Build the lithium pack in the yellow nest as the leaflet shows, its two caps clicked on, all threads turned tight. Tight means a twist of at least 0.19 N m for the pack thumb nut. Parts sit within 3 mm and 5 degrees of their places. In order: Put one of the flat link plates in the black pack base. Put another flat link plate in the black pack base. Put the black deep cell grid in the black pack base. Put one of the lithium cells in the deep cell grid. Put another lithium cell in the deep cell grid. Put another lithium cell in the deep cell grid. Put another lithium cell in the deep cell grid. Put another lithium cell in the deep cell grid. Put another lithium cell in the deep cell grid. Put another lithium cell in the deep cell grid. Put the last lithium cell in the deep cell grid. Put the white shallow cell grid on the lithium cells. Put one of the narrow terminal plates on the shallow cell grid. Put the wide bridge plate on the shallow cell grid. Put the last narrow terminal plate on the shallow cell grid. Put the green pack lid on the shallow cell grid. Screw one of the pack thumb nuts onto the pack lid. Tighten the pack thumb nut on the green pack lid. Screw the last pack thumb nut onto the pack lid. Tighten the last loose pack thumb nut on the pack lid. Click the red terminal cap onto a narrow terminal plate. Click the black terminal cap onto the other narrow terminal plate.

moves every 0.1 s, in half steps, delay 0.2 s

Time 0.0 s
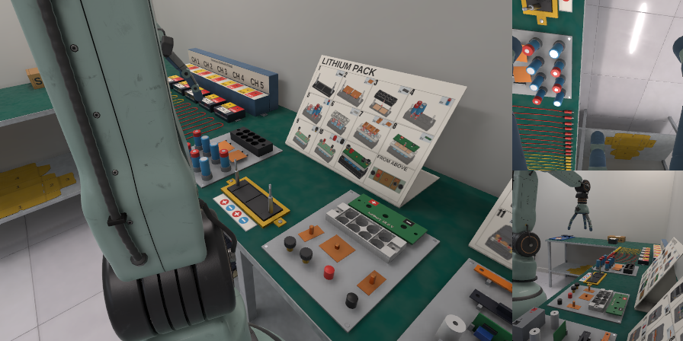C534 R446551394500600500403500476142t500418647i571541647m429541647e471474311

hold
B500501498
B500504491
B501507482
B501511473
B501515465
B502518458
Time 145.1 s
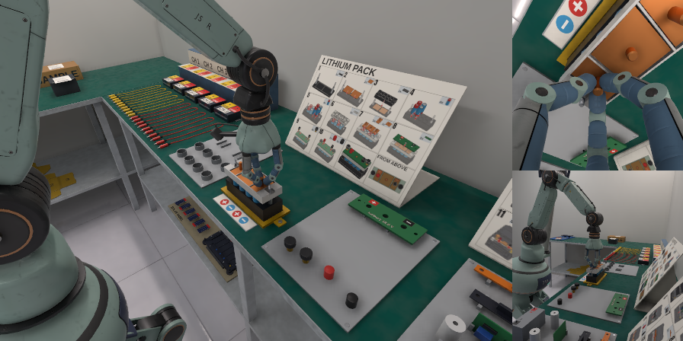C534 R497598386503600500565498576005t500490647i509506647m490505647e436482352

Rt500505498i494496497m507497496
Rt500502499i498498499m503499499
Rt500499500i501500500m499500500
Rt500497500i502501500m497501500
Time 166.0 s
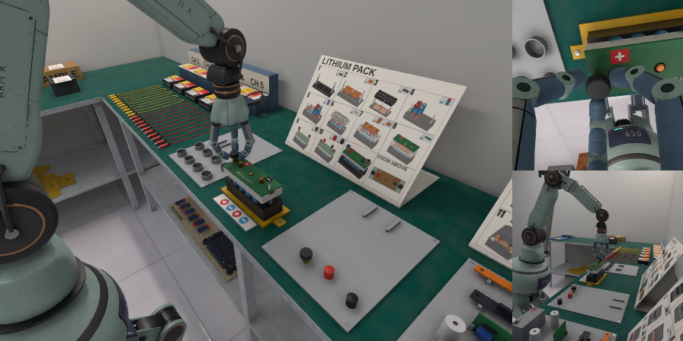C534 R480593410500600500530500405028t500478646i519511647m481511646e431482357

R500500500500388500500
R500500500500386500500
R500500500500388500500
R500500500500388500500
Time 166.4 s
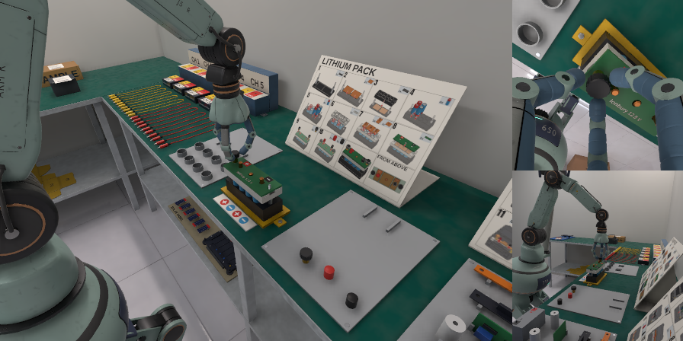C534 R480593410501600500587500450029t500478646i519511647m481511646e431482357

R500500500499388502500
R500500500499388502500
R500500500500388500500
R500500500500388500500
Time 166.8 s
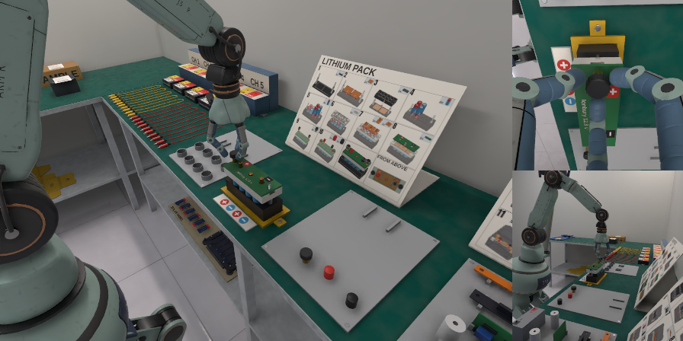C534 R480593410500600500595500531029t500478646i519511647m481511646e431482357

R500500500500388500500
R500500500500388500500
R500500500500388500500
R500500500500388500500
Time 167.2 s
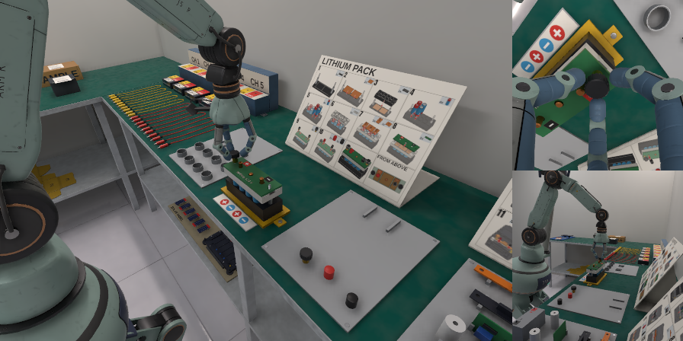C534 R480593410500600500540500592029t500478646i519511647m481511646e431482357

R500500500500386500500
R500500500500386500500
R500500500498388499500
R500500500498390499500
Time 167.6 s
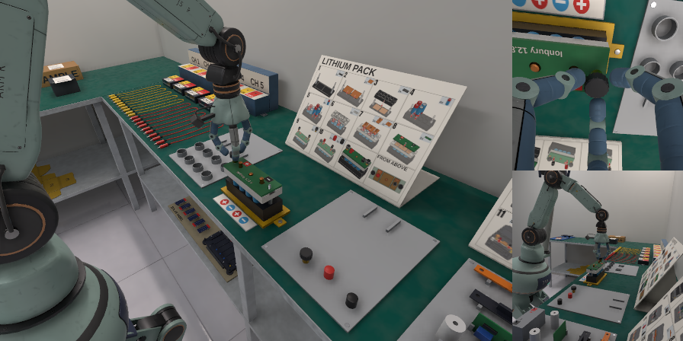C534 R480593410500600501457500590029t500478646i519511647m481511646e431482357

R500500500500386500500
R500500500500386500500
R500500500500386500500
R500500500500384500500
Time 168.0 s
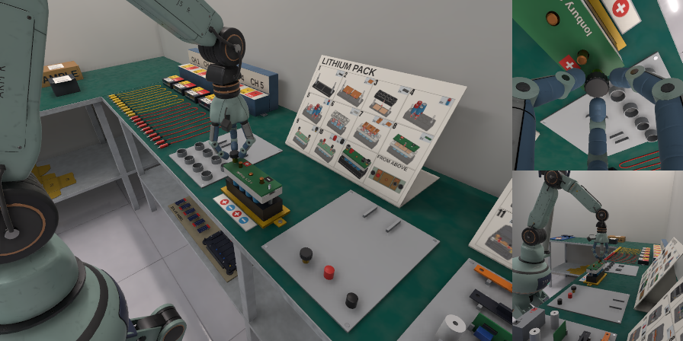C534 R480593410501600500404500529029t500478646i519511647m481511646e431482357

R500500500500386500500
R500500500500396500500t500504500i496498500m503498500
R500500500500436500500
R500500500500476500500t500504500i496498500m504498500
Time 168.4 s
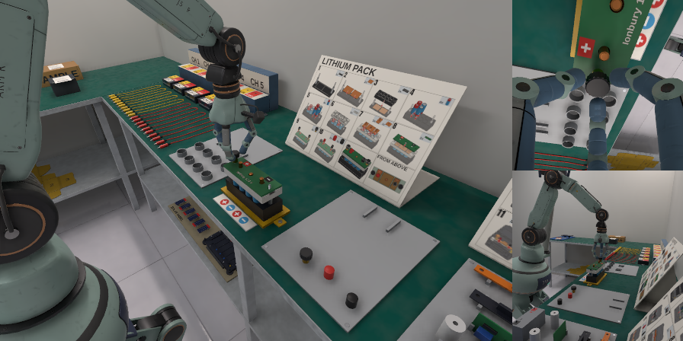C534 R480593410500600500414501449027t500479646i519511647m481511646e431482357

Rt500504501i499500500m504498501
Rt500499500m504498500
Rm502499500
Rt500505498i493495497m505497497
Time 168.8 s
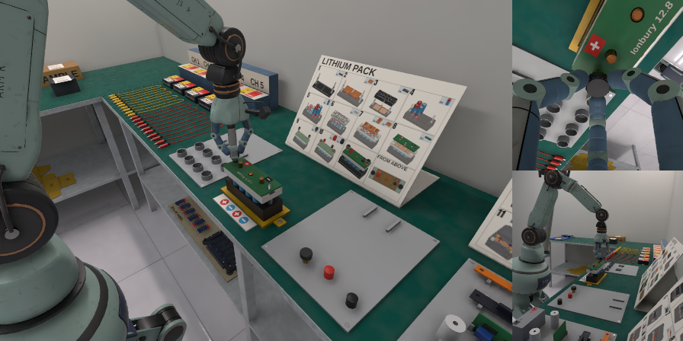C534 R480593410500600500420501440022t500481647i517510647m485509647e431482357

Rt500509497i489493495m509495495
R500500500500508500500i490494495
R500500500500548500500t500508497i489494495m509495495
R500500500500590500500
R500500500500610500500t500508496i488494494m509494495
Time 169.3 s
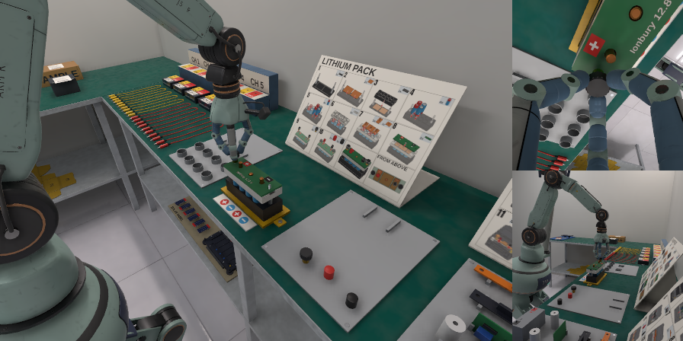C534 R480593410500600500412501452019t500482646i516509647m486509646e431482357

R500500500500612500500t500510495i487493493m510493494
R500500500500612500500t500511495i486493492m512493493
R500500500500612500500i485492492m513492493
R500500500500614500500
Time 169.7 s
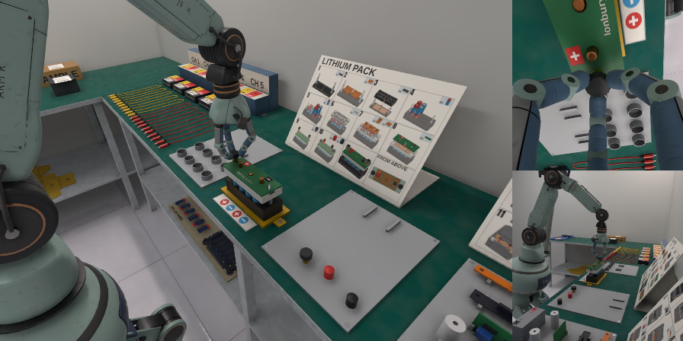C534 R480593410501600500405500532018t500483646i515509646m486508646e431482357

R498500499500612500500i486493493
R498500499500614500500
R498500499500616500500
R498500499500612500500
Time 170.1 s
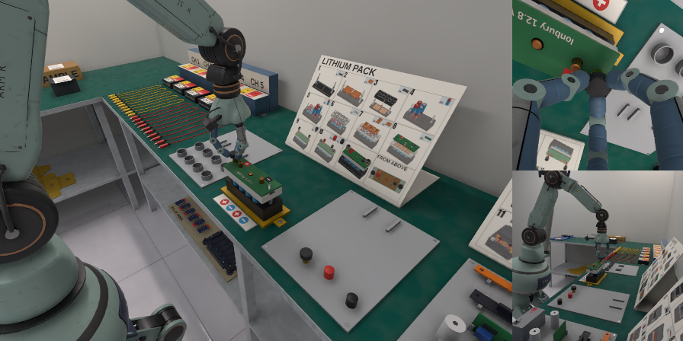C534 R480593410501600500462500593018t500483646i515509646m486508646e431482357

R498500499500612500500
R499500502500614500500
R499500502502614501500
R499500502502616501500
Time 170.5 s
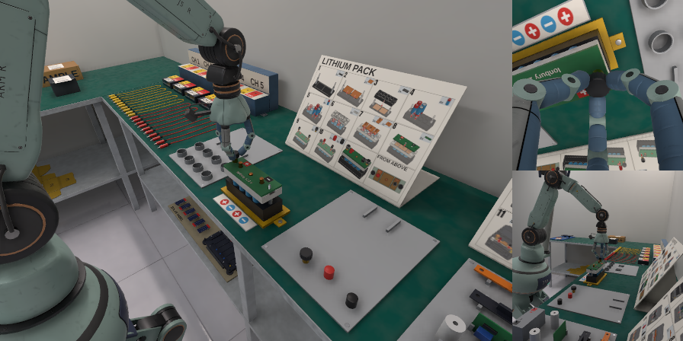C534 R481593409501600500543500590018t500483646i515509646m486508646e431482357

R499500502500612500500
R499500502500612500500t500511495m513493493
R499500502501612498500
R499500502501612498500
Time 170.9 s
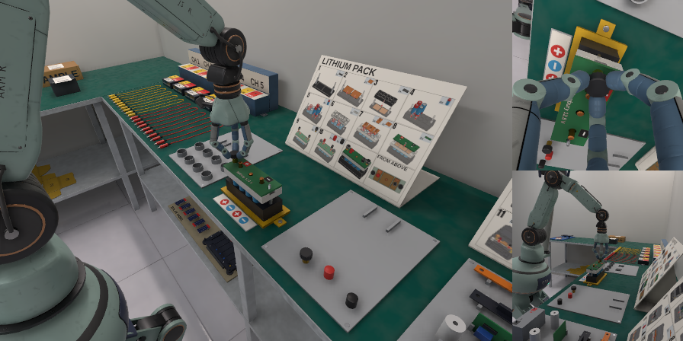C534 R480593409500600500596500526018t500483646i514509646m486508646e431482357

R499500502500612500500
R499500502500612500500
R501500503500612500500
R501500503501614498500
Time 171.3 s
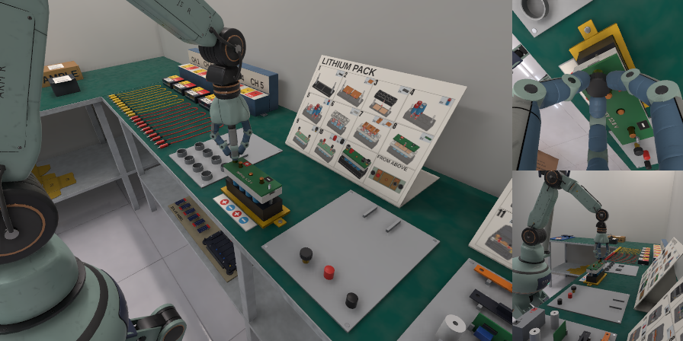C534 R480593409500600500578500437018t500483646i515510646m486509646e431482357

R500500500501614498500
R500500500500614500500
R502500501500614500500
R500500500500612500500
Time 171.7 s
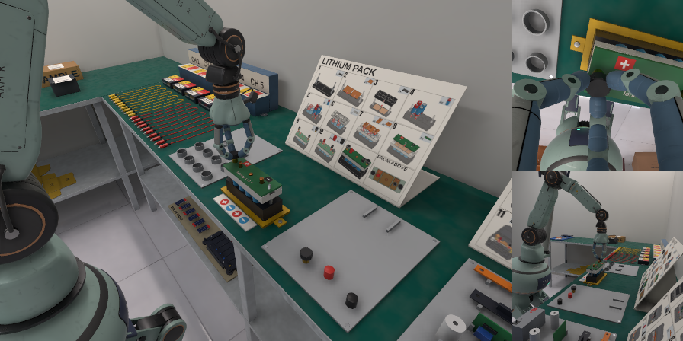C534 R480593409500600500514500401018t500483646i515510647m486509646e431482357

R500500500501608498500
R500502500500566500500
R500500500500524500500
hold
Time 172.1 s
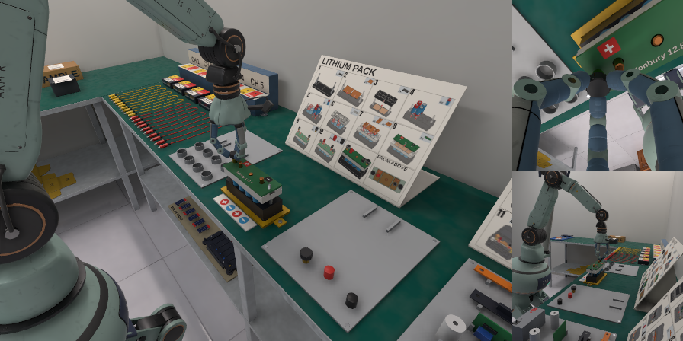C534 R480593410500600500447500415018t500483646i515509647m486509646e431482357

hold
Rt500508497i489494495m510495495
Rt500503499i496498499m503498499
Rt500499500i501500500m499500500
Rt500497500i503502500m497502500
Rt500496500m497502500
Ri502501500
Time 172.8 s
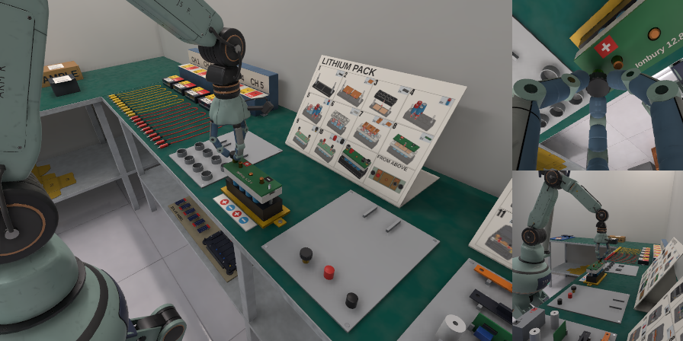C534 R480593410500600500446501416021t500482647i516510647m485509647e431482357

Ri502501500m498501500
Ri501500500
R500500500500492500500m499500500
R500500500500454500500m499500500
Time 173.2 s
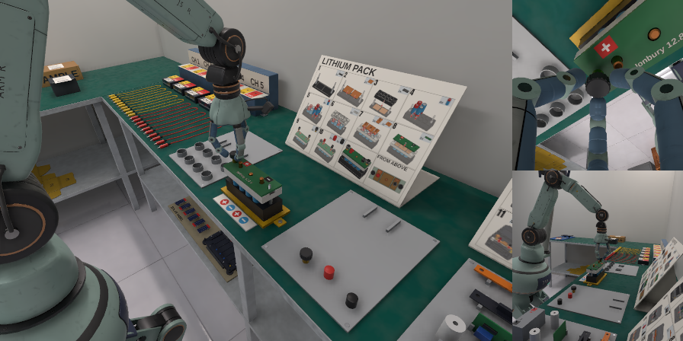C534 R480593410500600500446500416028t500478647i519512647m482511647e431482357

R500500500500412500500
R500500500500390500500t500499500
R500500500500388500500
R500500500500386500500
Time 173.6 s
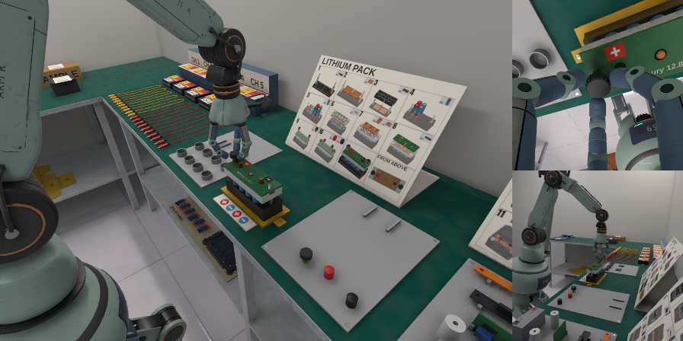C534 R480593410500600500498500400028t500478647i519511647m481511647e431482357

R500500500500386500500
R500500500500386500500
R500500500500386500500
R500500500500386500500
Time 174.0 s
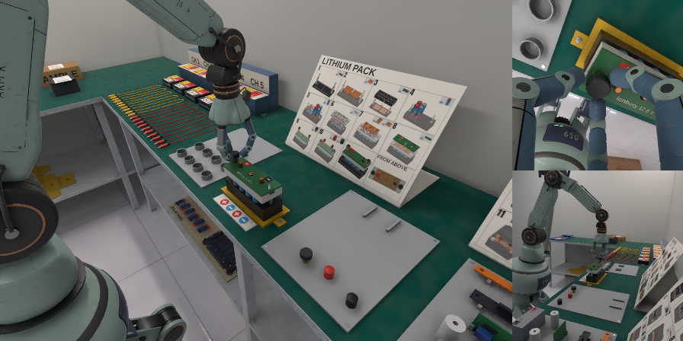C534 R480593410501600500573500432029t500477647i519511647m481511647e431482357

R500500500499388502500
R500500500499386502500
R500500500500386500500
R500500500500388500500
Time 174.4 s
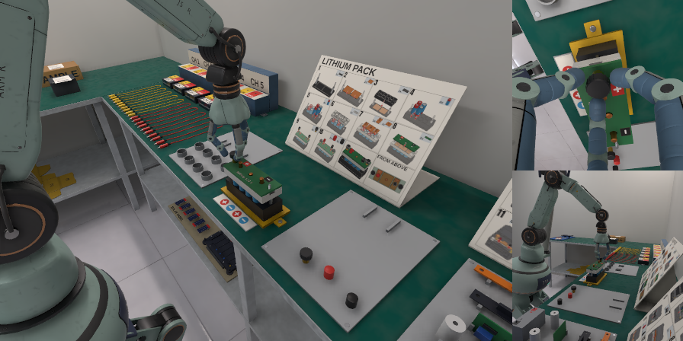C534 R480593410500600500599500511029t500477647i519511647m481511647e431482357

R500500500500388500500
R500500500500388500500
R500500500500386500500
R500500500500386500500
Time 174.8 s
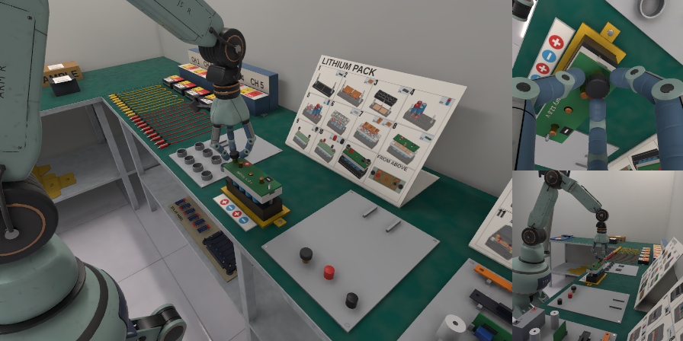C534 R480593410500600500558500581029t500477647i519511647m481511647e431482357

R500500500500384500500
R500500500500388500500
R500500500500388500500
R500500500498386499500
